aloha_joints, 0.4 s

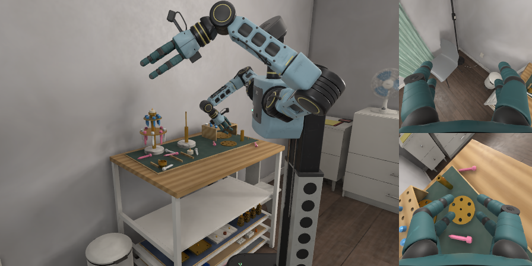R joints 14 102 -47 114 82 -101 -68, 186 -525 136, -64 -32 -70, -9 93 -34, 40, tips 19 -28 131, 19 28 131, -19 28 131, -19 -28 131. L joints 25 105 15 105 -81 70 -70, 484 428 567, 84 0 -54, 0 -100 0, 112, tips 19 66 131, 19 -66 131, -19 -66 131, -19 66 131. Torso joints 735. Base. Camera 357 1202 606, 1 -96 -28, -100 -1 0
[0.445, 1.840, 0.256, 1.831, -1.416, 1.215, -1.230, 1.00, 0.019, 0.066, 0.131, 0.019, -0.066, 0.131, -0.019, -0.066, 0.131, -0.019, 0.066, 0.131, 0.243, 1.776, -0.818, 1.995, 1.430, -1.763, -1.179, 0.35, 0.019, -0.028, 0.131, 0.019, 0.028, 0.131, -0.019, 0.028, 0.131, -0.019, -0.028, 0.131, 0.735, 0.000, 0.000, 0.000]

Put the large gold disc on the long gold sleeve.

[0.446, 1.840, 0.256, 1.832, -1.417, 1.216, -1.230, 1.00, 0.019, 0.066, 0.131, 0.019, -0.066, 0.131, -0.019, -0.066, 0.131, -0.019, 0.066, 0.131, 0.137, 1.895, -0.948, 2.064, 1.220, -1.614, -1.476, 0.35, 0.019, -0.027, 0.130, 0.019, 0.028, 0.131, -0.019, 0.029, 0.131, -0.019, -0.029, 0.131, 0.735, 0.000, 0.000, 0.000]
